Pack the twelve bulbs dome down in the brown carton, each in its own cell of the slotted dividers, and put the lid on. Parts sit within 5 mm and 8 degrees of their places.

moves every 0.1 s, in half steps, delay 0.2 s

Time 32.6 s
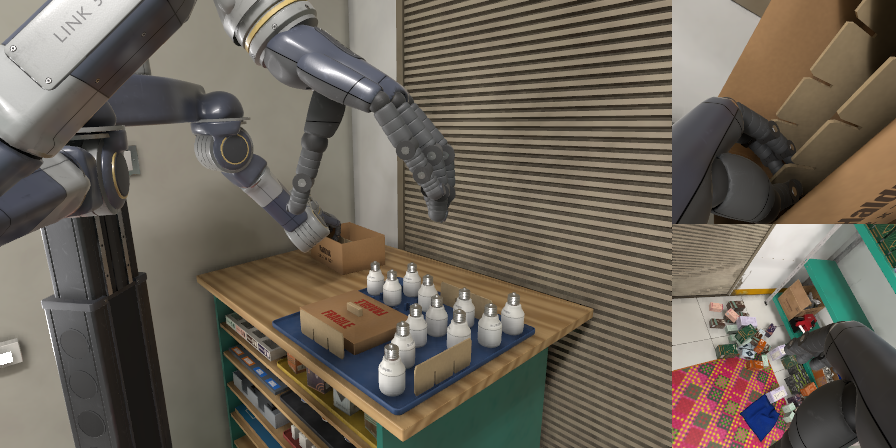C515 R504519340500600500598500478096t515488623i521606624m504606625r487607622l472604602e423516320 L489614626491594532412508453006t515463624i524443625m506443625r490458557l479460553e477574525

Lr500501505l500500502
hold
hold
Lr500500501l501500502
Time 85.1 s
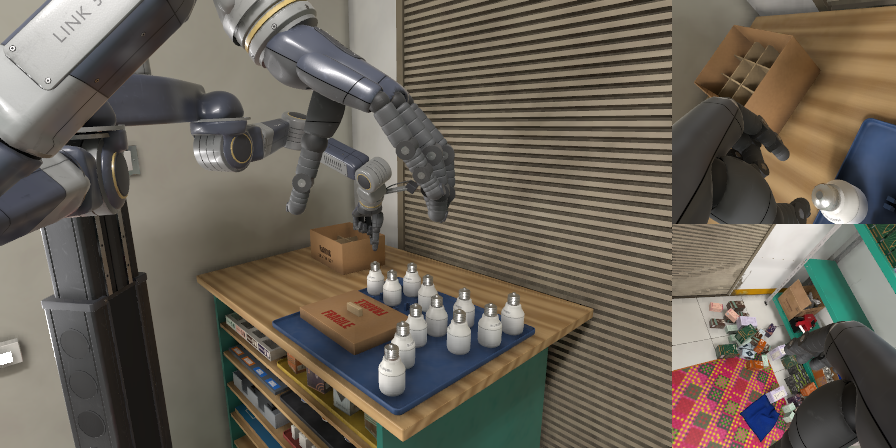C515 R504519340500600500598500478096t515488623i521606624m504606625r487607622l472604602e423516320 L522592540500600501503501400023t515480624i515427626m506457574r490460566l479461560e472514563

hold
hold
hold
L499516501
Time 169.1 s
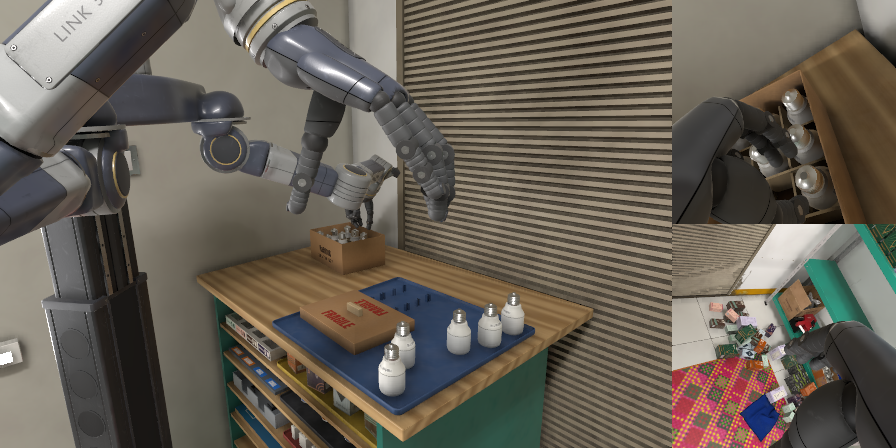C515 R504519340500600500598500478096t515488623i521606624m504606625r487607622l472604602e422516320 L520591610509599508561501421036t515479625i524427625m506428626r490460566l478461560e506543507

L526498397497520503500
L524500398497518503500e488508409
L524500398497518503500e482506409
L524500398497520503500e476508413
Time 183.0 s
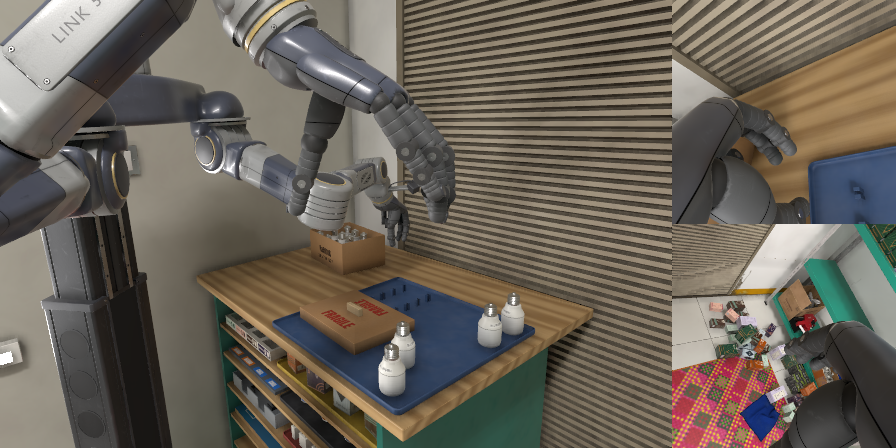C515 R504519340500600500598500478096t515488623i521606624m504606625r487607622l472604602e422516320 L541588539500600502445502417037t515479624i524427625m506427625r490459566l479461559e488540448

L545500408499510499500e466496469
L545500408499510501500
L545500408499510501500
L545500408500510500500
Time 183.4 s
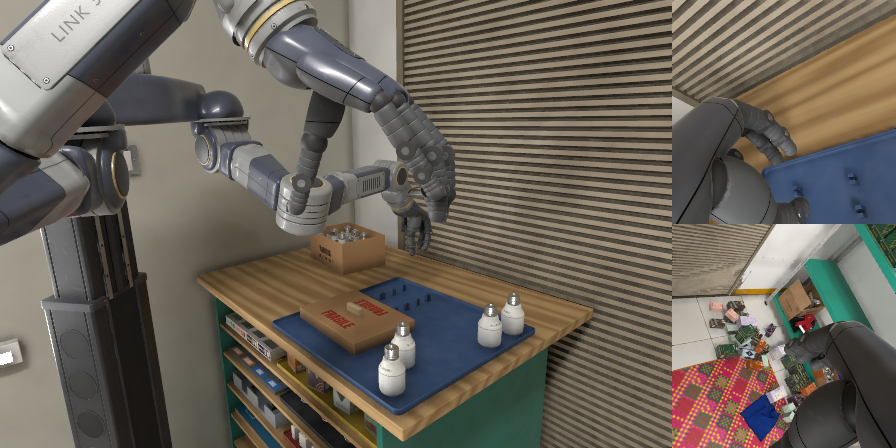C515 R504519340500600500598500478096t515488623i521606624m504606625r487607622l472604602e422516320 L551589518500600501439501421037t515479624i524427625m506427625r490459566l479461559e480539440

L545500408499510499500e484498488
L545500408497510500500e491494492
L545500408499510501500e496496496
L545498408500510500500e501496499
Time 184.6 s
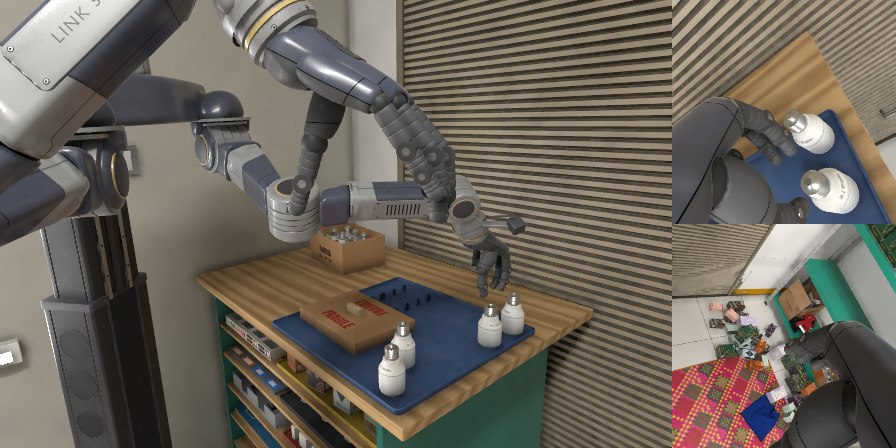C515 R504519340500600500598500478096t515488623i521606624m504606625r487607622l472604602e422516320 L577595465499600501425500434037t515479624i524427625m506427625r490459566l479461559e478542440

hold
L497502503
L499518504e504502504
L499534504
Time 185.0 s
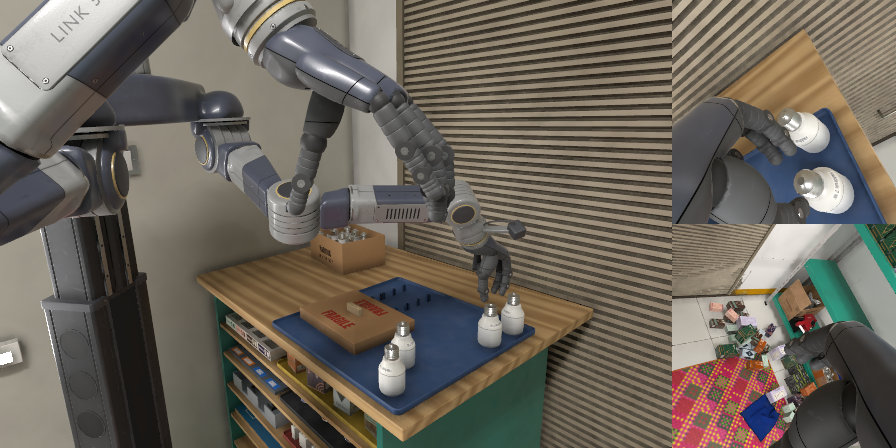C515 R504519340500600500598500478096t515488623i521606624m504606625r487607622l472604602e422516320 L577596465499600500425500434037t515479624i524427625m506427625r490459566l479461559e478542440

L499540501499500499500
L499534501
L497518503
L497504503
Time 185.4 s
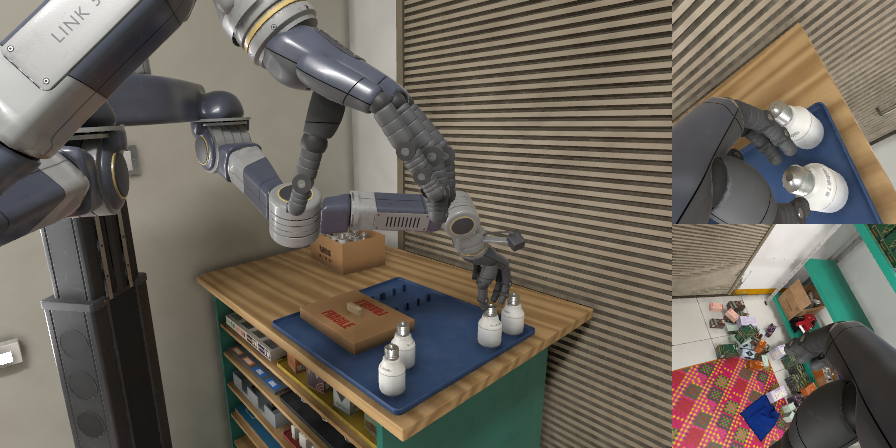C515 R504519340500600500598500478096t515488623i521606624m504606625r487607622l472604602e422516320 L577603465500600500425500434037t515479624i524427625m506427625r490459566l479461559e478545441

hold
Lt500496500i500504500m500504500
Lt500489500i500512500m500512500
Lt500489500i500512500m500512500
Lt501497500i499501500m500501500
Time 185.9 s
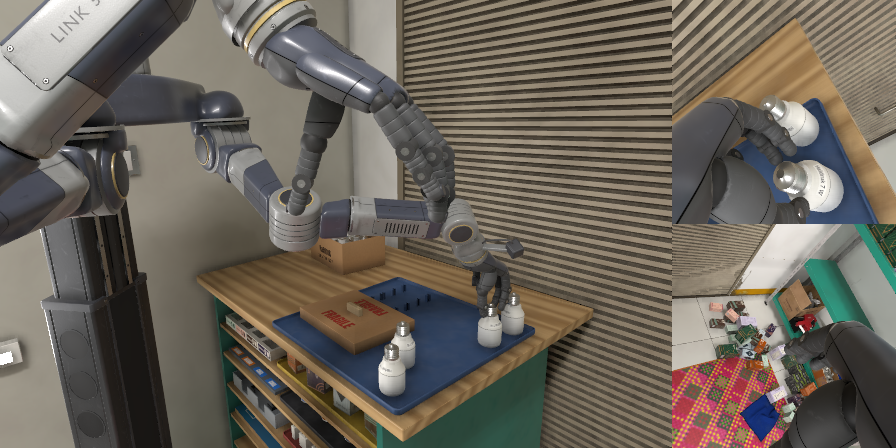C515 R504519340500600500598500478096t515488623i521606624m504606625r487607622l472604602e422516320 L577604465500600500425500434033t515477624i524429625m506429625r490459566l479461559e478546442

Lt501494498i499501499m500501498r500500498l500500499
Lt501489497i499503499m500504498r500500497l500500497
Lt500493498m500504498
Lt500495499m500504499r500500497l501500498
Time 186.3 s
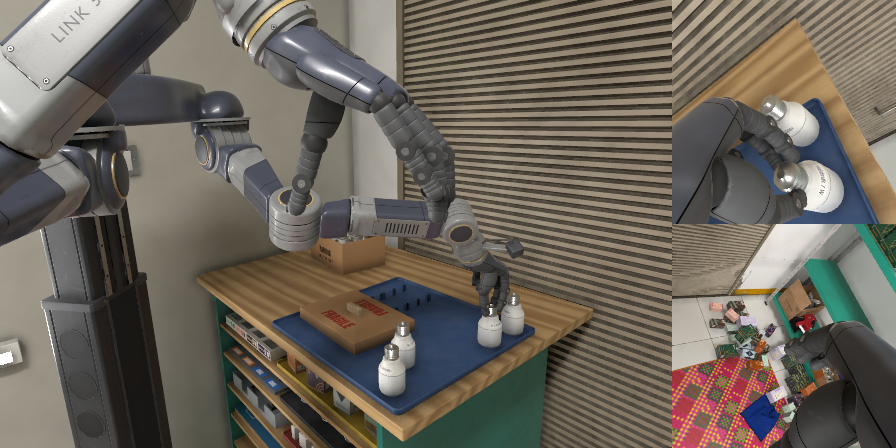C515 R504519340500600500598500478096t515488623i521606624m504606625r487607622l472604602e422516320 L577604465500600500425500434020t515470624i524435625m506434625r490459565l479461558e478546442

L497496503r500500497l501499498
L497474503l501499498
L499448501i500503499r500500497l500500498
L499420501l500500498e505458486
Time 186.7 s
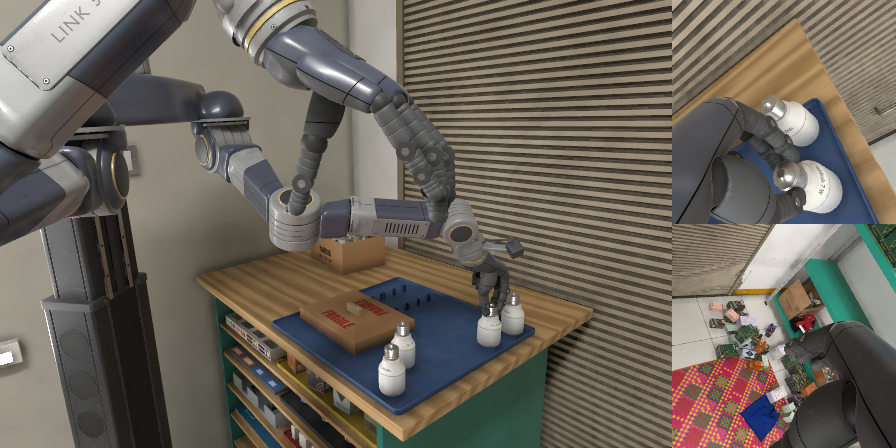C515 R504519340500600500598500478096t515488623i521606624m504606625r487607622l472604602e422516320 L577604465500600500425500434020t515470624i524436625m506435625r490460561l479460555e478545441

L499402504e506448484
L491398513500498500500i499502499r500499498l500499498e505450486
L483406528500496500500e501456487
L469432553500492500500t499493498i499503499m500504499e497468489
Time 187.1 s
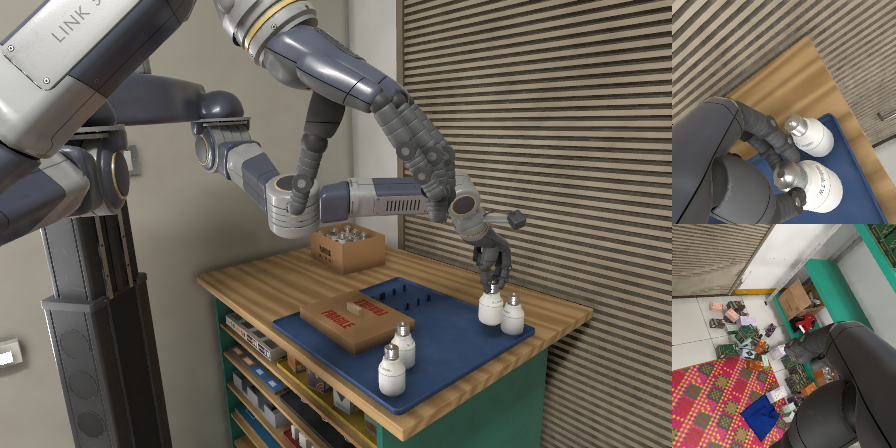C515 R504519340500600500598500478096t515488623i521606624m504606625r487607622l472604602e422516320 L577586465500600500425500434020t515470624i524436625m506435625r490460559l479460553e478535437

L455460577500486500500r499499499
L445484588500484500500
L444496592500484500500
L444502592501484501500t501492498i500504499m500505498r500499499e500500500
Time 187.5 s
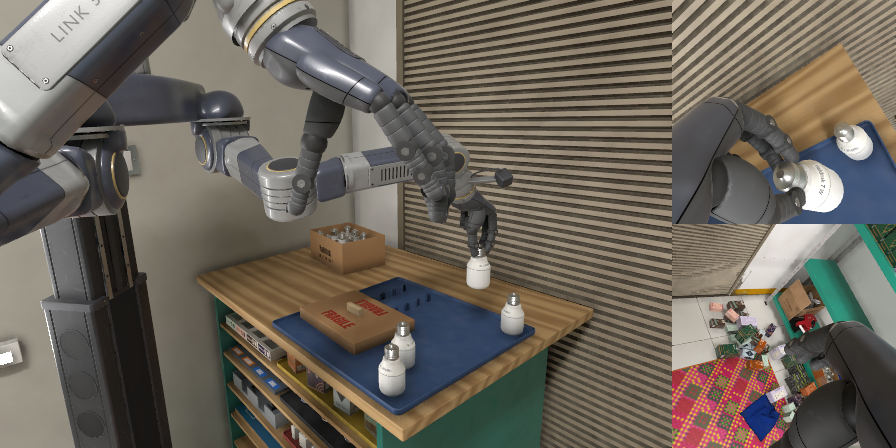C515 R504519340500600500598500478096t515488623i521606624m504606625r487607622l472604602e422516320 L570573478500600500431500428020t514470624i524436625m507435625r490458557l478459552e476531435

L445502591501484501500t501491498l500499499
L445502591500484500500t501490498i499505499m499506498r500499499
L444502592500484500500
L444502592501484501500e518502513
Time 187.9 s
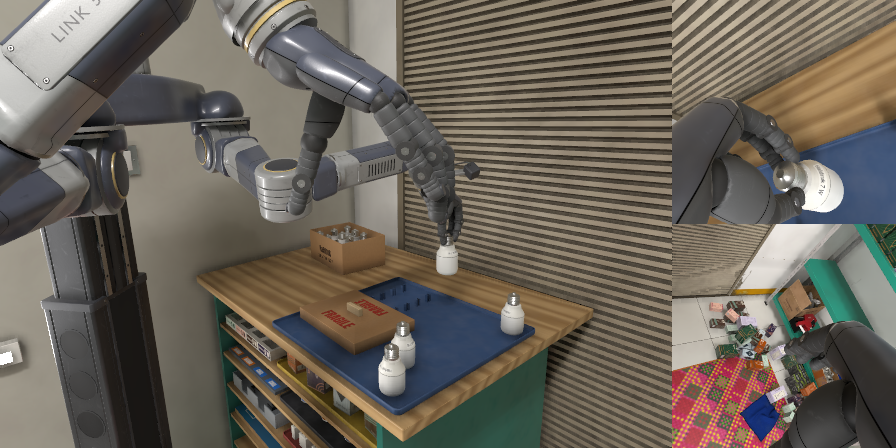C515 R504519340500600500598500478096t515488623i521606624m504606625r487607622l472604602e422516320 L558573497500600500440500420019t514470624i524436625m507435625r490458556l478458551e476532435

L445502594501484501500e525496517
L444502592500484500500t500494498i500503499m500504499e529496521
L444500592500484500500t500492498e532498524
L444500592500482500500t500493498e537498531
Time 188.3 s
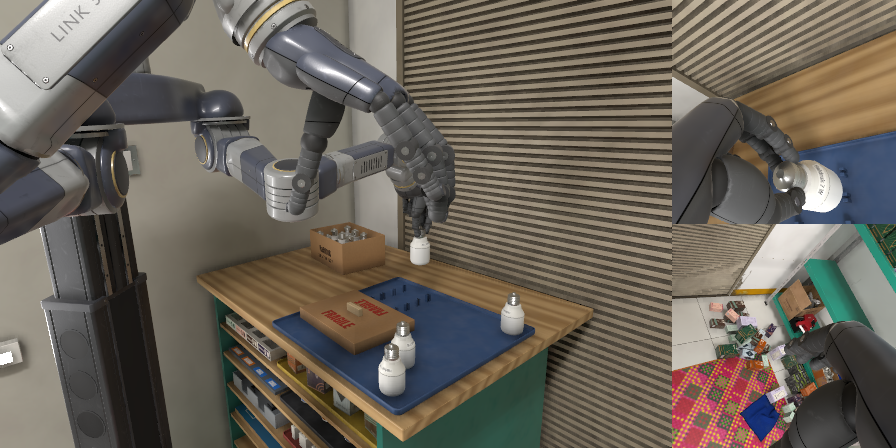C515 R504519340500600500598500478096t515488623i521606624m504606625r487607622l472604602e422516320 L546574517500600500450500413019t514470624i523436625m506436625r490457556l478458551e481531438

L444502592500482500500e540498536
L444502592500484500500e543496542
L444502592500484500500e545496546
L444502592500484500500e547498556
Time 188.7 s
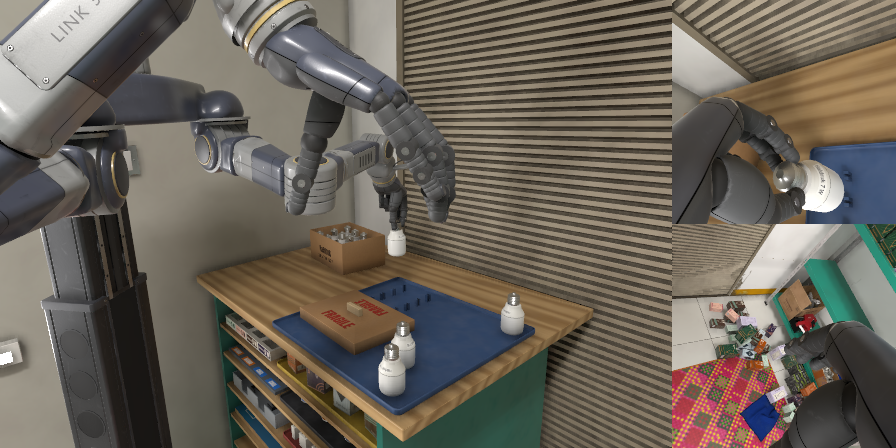C515 R504519340500600500598500478096t515488623i521606624m504606625r487607622l472604602e422516320 L534574537500600500461500408019t514470624i524436625m506435625r490457556l478458551e490530446

L444500592500484500500e546500560
L444500592500484500500e544498564
L445502591500484500500e542498570
L445502591501484501500e536502573
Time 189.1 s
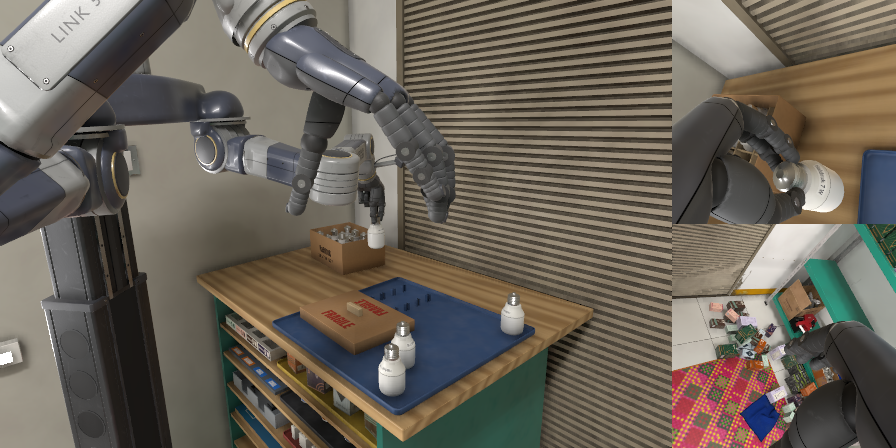C515 R504519340500600500598500478096t515488623i521606624m504606625r487607622l472604602e422516320 L522575557500600499473499404019t514470624i524436625m506435625r490457556l478458551e500529459

L442502591503484500500e533498580
L442502591501484499500
L442500591500484500500
L447500589500484500500
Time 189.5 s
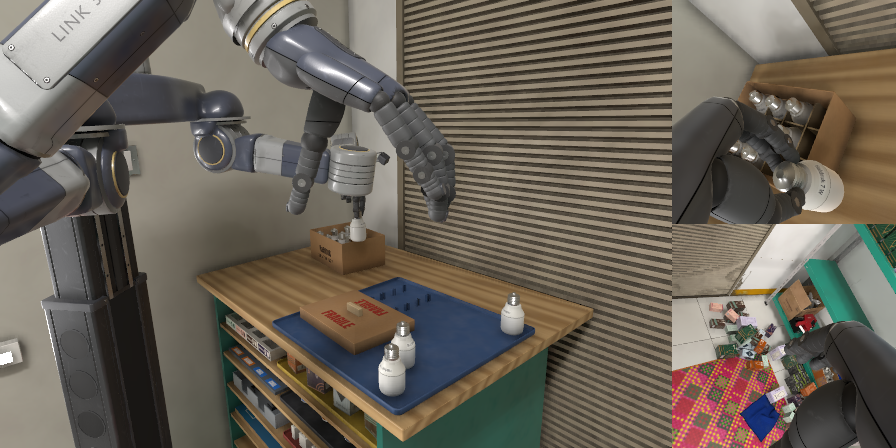C515 R504519340500600500598500478096t515488623i521606624m504606625r487607622l472604602e422516320 L510575577500600500485500401019t514470624i524436625m506435625r490457556l478458551e508529478

L448502585501484499500
L456500570503488500500m500505498e505496566
L467500551501490501500t500492498
L482500526t501490498i499504499m500506498
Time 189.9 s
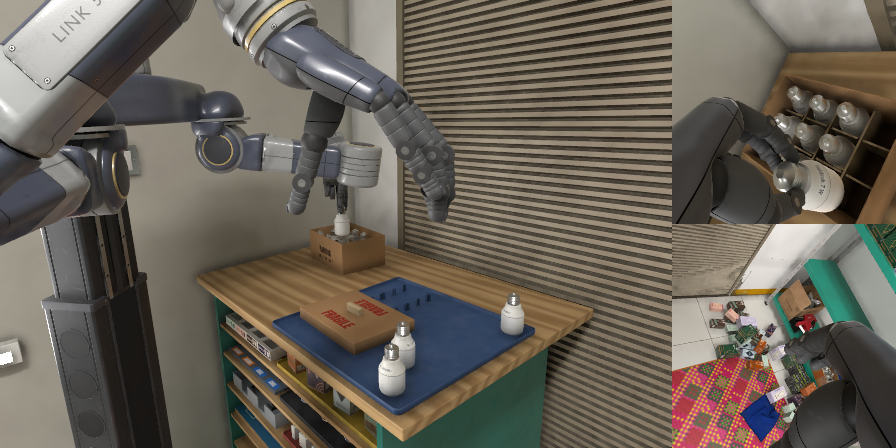C515 R504519340500600500598500478096t515488623i521606624m504606625r487607622l472604602e422516320 L499576596500600500497500400019t514470624i524436625m506435625r490457556l478458551e511528496

Lt500493498i500502499m500504498
hold
L499498499
L499502499i499503500
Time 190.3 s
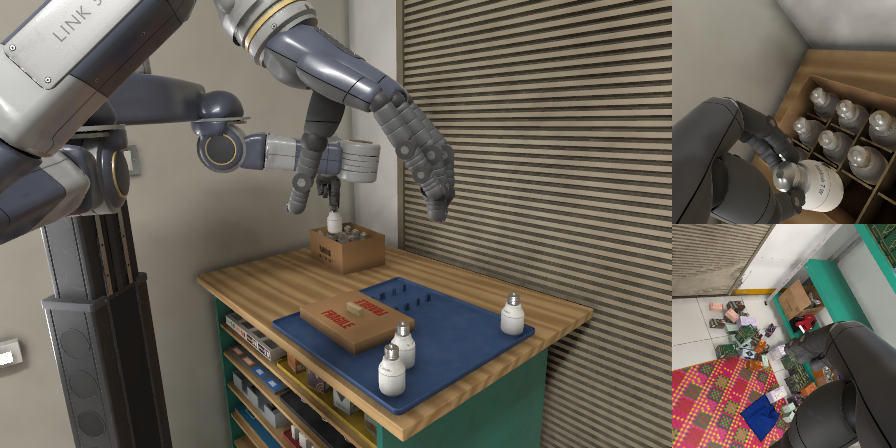C515 R504519340500600500598500478096t515488623i521606624m504606625r487607622l472604602e422516320 L496576601499600500500500400019t514470624i524436625m506435625r490457556l478458551e510528500

L501520499
L504540496500500503500
L504558496
L501568499e493534496
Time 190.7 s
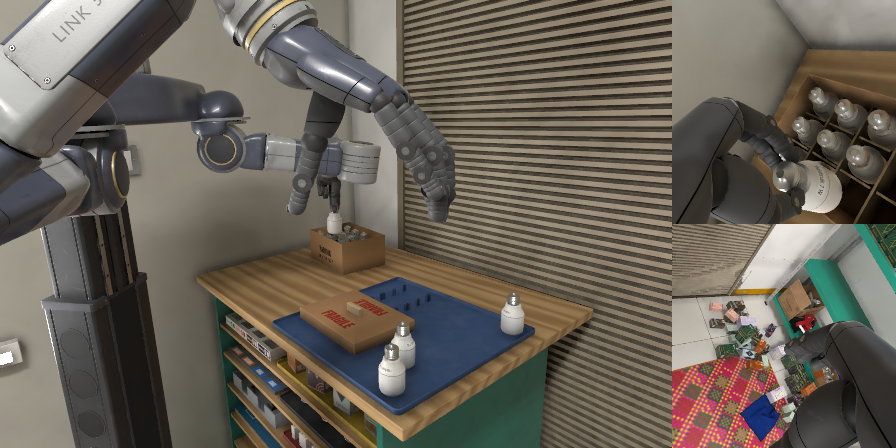C515 R504519340500600500598500478096t515488623i521606624m504606625r487607622l472604602e422516320 L496579600499600500500500400019t514470624i524436625m506435625r490457556l478458551e510531499

L499570501499500501500e492532503
L500566503497500503500e492532503
L500556503496500504500e492528503
L500544503497500506500e493520505
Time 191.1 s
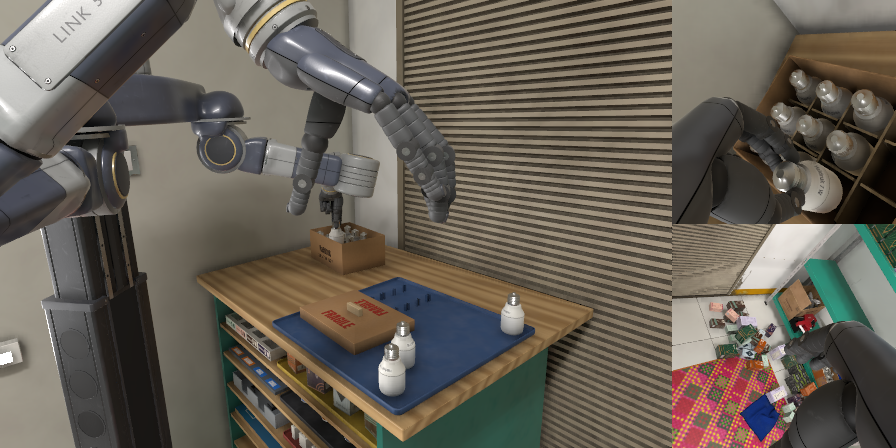C515 R504519340500600500598500478096t515488623i521606624m504606625r487607622l472604602e422516320 L497593600497600499500499400019t514470624i524436625m506435625r490457556l478458551e508539499

L500532503499500504500
L500524500t500495499i500502499m500503499
Lt500498500i500501500m500501500
Lt500501500i500499500m500499500
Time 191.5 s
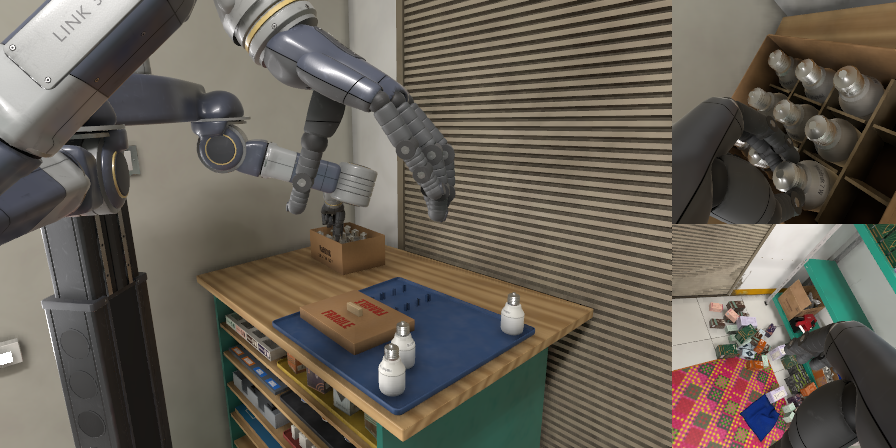C515 R504519340500600500598500478096t515488623i521606624m504606625r487607622l472604602e422516320 L497603601494600497500497400019t514470624i524436625m506435625r490457556l478458551e507542500

Lt500502500i500498500m500498500
Lt500503500i500496500m500497500
L499500501i500497500
Li500497500m500499500r500501501l500501501
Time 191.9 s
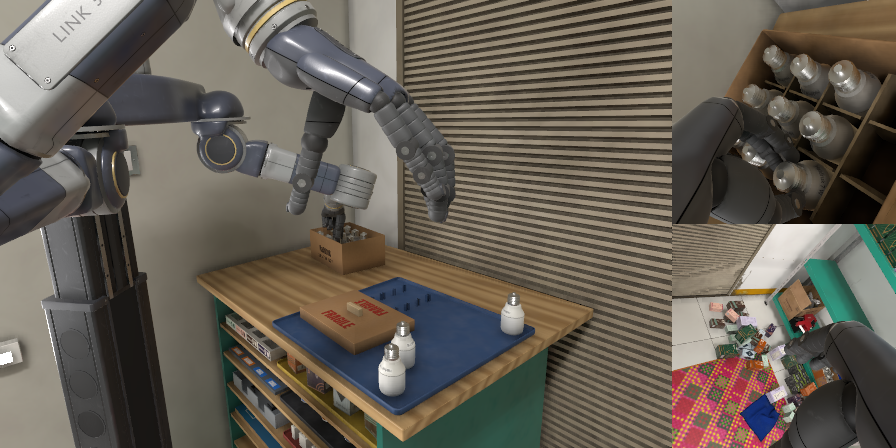C515 R504519340500600500598500478096t515488623i521606624m504606625r487607622l472604602e422516320 L497604600494600497500497400023t514472624i524435625m506433625r490457556l478458551e507543500

L497500500r500501502
hold
Ll501500501
L499500501
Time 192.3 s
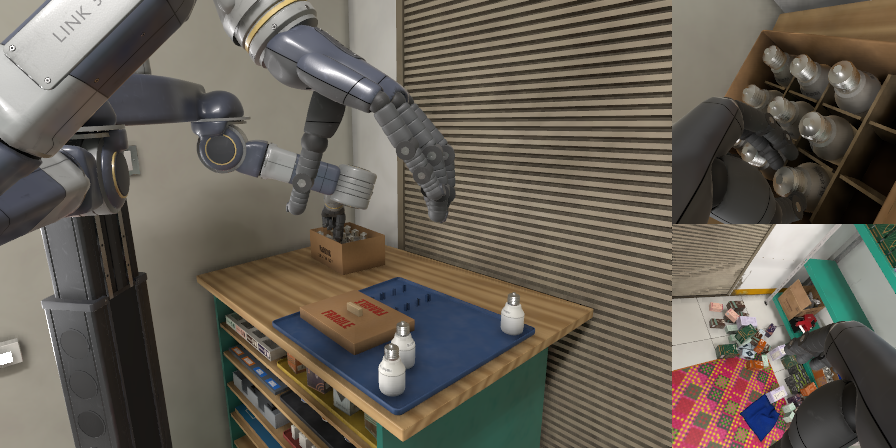C515 R504519340500600500598500478096t515488623i521606624m504606625r487607622l472604602e422516320 L497604600494600497500497400028t514474624i524431625m506432625r490458557l478459552e507543500

hold
L499498501
hold
Lr500500501l500500501
L499496499t501504500i500496500m500496500r500501504
L499472499t501505500m500495500r500501505l501503503
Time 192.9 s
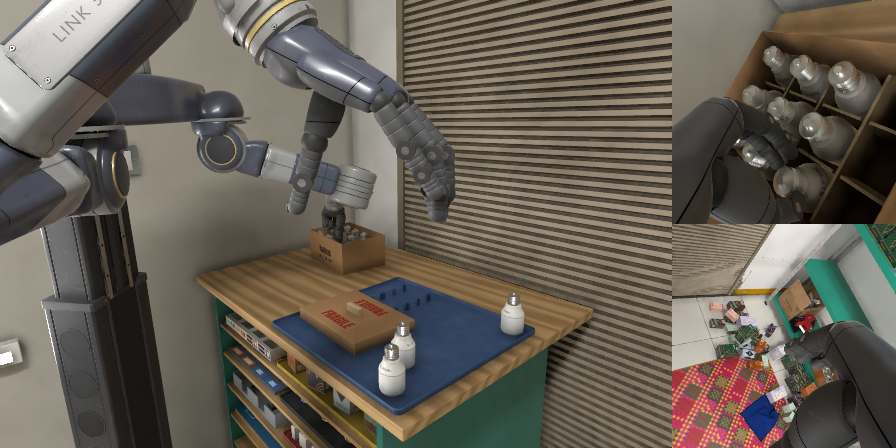C515 R504519340500600500598500478096t515488623i521606624m504606625r487607622l472604602e422516320 L497604601494600497500497400028t514474624i524431625m506432625r490458558l478459552e507543500

L498446496r500501505l501502504
L503432473r500501503l500501502
L510432444499498499500t500501500r500500502l500500502e510464444
L515456417500496497500r500500502l500500502e501472415
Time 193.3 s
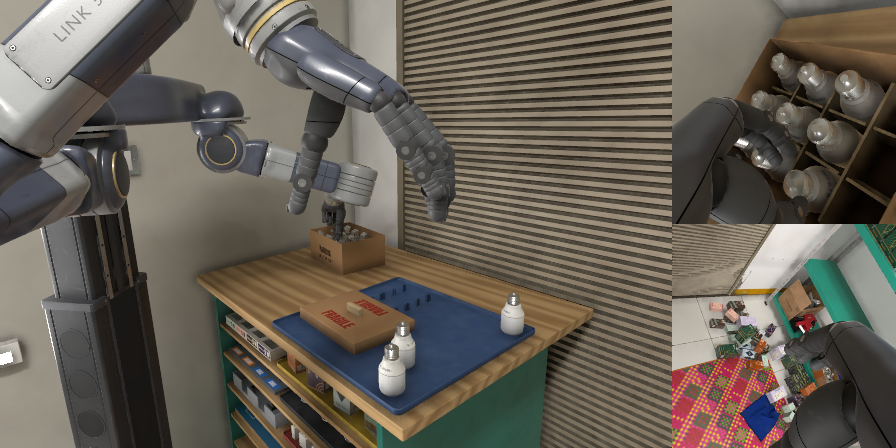C515 R504519340500600500598500478096t515488623i521606624m504606625r487607622l472604602e422516320 L498596600494600498500498400037t515479624i524427625m506427625r490460564l479461556e508539497

L517486400500496497500e487492394
L518500393500496497500l500500502e473506387
L518500393500496497500e463504389
L518502393500496497500e453500391
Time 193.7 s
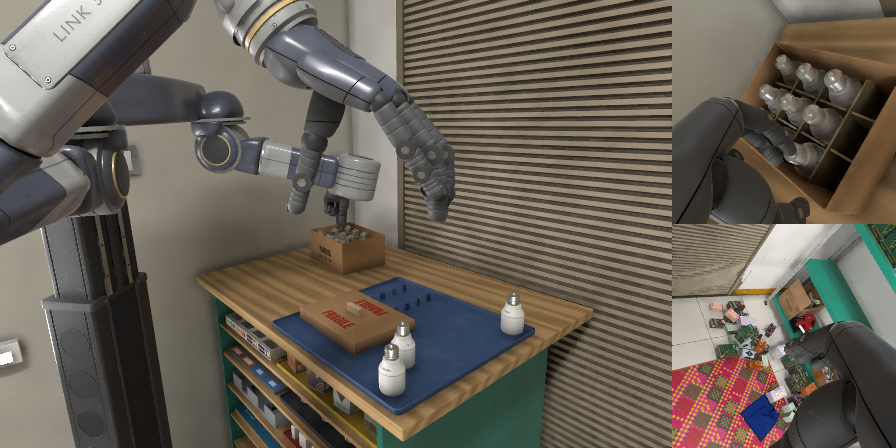C515 R504519340500600500598500478096t515488623i521606624m504606625r487607622l472604602e422516320 L502588581496600498502498400037t515479624i524427625m506427625r490460566l478461558e506536475

L518502393499496499500e445496394
L518500393499496499500
L521500393500496497500
L520502394500494497500
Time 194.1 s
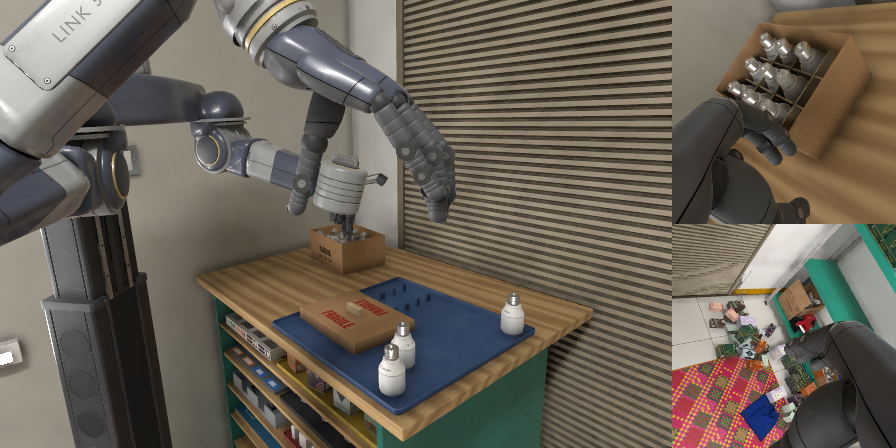C515 R504519340500600500598500478096t515488623i521606624m504606625r487607622l472604602e422516320 L506588557498600498505498400037t515479624i524427625m506427625r490460566l478461559e494536452

L520502394e418498426
L520502394500496497500e416492435
L521502393500496497500
L520500394500496497500
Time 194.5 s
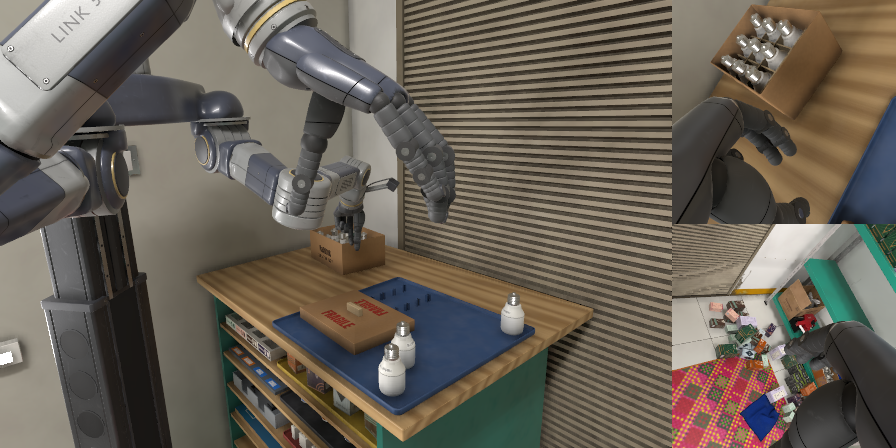C515 R504519340500600500598500478096t515488623i521606624m504606625r487607622l472604602e422516320 L511588533500600499508499400037t515479624i524427625m506427625r490460566l478461559e475536435

L521500395500496497500
L521500395499496499500e439494475
L521502395499496499500e449490481
L521500393498496496500e457494488
